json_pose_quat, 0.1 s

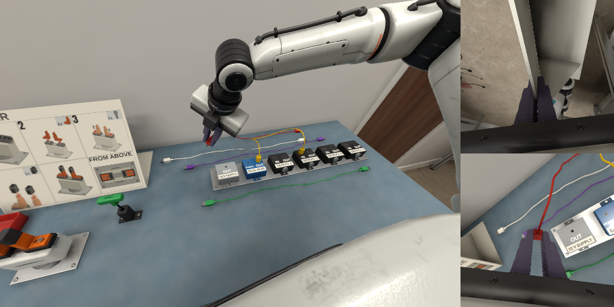R 513 -94 1017, 41 14 -90, -65 -65 -40, 15. L 18 616 809, -21 -49 -85, 96 5 -27, 3. Base. Head -20 46. Camera 146 -27 1333, 65 -24 -72, -34 -94 0
{"right": {"position": [0.513, -0.094, 1.017], "rotation": [0.150, -0.893, 0.393, -0.162], "gripper": 0.015}, "left": {"position": [0.018, 0.616, 0.809], "rotation": [0.085, 0.638, 0.718, -0.264], "gripper": 0.003}, "base": [0.000, 0.000, 0.000], "head": [-0.351, 0.800]}

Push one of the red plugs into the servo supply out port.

{"right": {"position": [0.504, -0.105, 1.012], "rotation": [0.119, -0.914, 0.332, -0.199], "gripper": 0.000}, "left": {"position": [0.018, 0.616, 0.810], "gripper": 0.000}, "head": [-0.349, 0.799]}
